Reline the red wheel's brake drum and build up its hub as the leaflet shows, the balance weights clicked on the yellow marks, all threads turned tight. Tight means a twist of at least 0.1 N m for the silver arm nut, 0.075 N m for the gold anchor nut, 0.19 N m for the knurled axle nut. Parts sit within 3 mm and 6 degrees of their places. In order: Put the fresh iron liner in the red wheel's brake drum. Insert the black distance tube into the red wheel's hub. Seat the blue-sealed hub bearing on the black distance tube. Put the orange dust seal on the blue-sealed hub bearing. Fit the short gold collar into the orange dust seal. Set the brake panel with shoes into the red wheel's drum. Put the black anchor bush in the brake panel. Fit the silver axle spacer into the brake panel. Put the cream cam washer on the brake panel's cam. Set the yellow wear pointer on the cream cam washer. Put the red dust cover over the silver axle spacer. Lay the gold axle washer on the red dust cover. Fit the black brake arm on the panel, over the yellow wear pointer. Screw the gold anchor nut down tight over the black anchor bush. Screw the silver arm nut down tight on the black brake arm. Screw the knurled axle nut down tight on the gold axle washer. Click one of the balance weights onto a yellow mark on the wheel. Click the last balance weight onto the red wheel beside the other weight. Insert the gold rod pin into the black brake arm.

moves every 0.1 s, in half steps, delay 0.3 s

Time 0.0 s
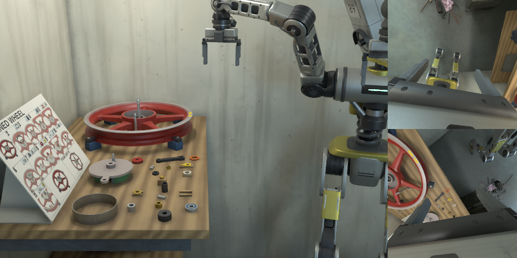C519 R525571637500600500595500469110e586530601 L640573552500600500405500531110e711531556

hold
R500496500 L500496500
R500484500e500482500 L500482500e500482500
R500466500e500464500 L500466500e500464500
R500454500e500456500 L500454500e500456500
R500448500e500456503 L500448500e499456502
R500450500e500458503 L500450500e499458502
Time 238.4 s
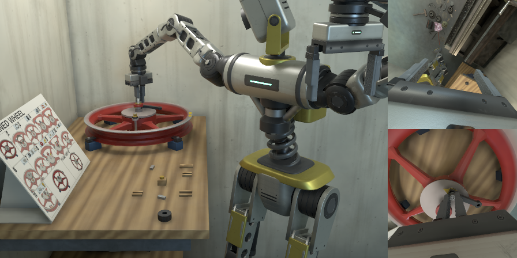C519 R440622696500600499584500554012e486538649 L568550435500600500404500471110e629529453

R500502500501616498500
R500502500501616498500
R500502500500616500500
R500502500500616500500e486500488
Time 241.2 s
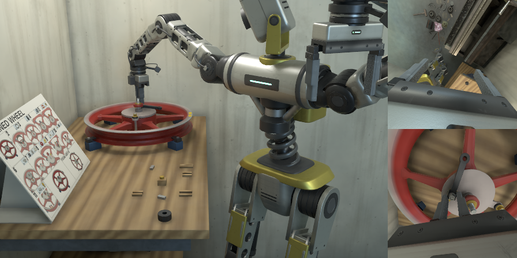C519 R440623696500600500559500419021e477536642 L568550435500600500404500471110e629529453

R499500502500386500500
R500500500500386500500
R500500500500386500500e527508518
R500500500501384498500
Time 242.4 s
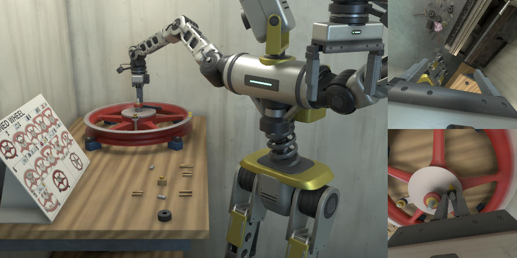C519 R440623696500600500489500599021e491540653 L568550436500600500404500471110e629529453

R500500500501386498500
R500500500500412500500
R500500500498458499500
R500500500500488500479
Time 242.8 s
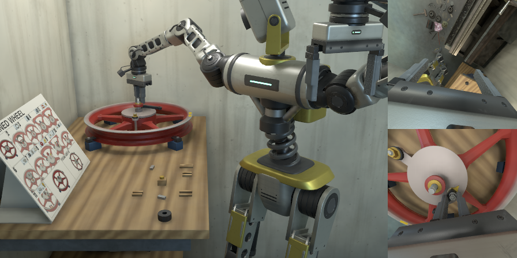C519 R440623696500600500417500556021e495543655 L568550436500600500404500471110e629529453

hold
hold
hold
R500500500500528500500
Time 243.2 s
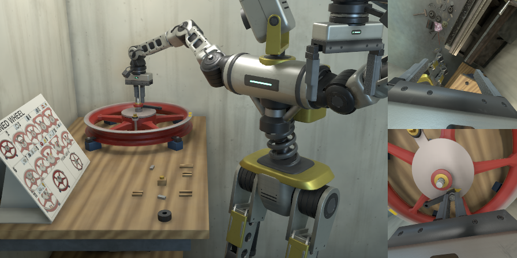C519 R440623696500600500404500528012e496545656 L568550436500600500404500471110e629529453

R500500500500574500500
R500500500500606500500
R500500500500614500500
R500500500500616500500
R500500500500616500500
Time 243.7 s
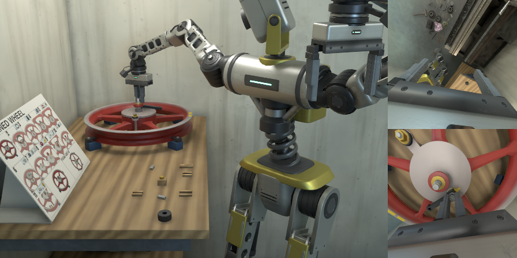C519 R440623696500600500415500552012e495544655 L568550436500600500404500471110e629529453

R500500500500616500500
R500500500501614498500
R500500500501614498500e486490488
R500502500502616501500
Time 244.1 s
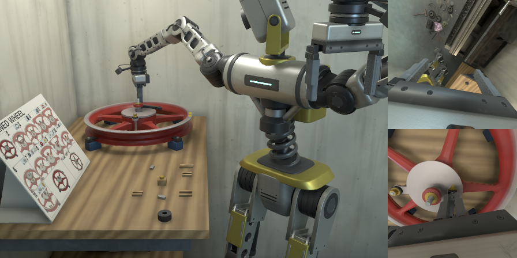C519 R440623696500600500475500597012e492541653 L568550436500600500404500471110e629529453

R500502500502616501500
R501500498500616500500
R500500500498616499500
R500500500498616499500
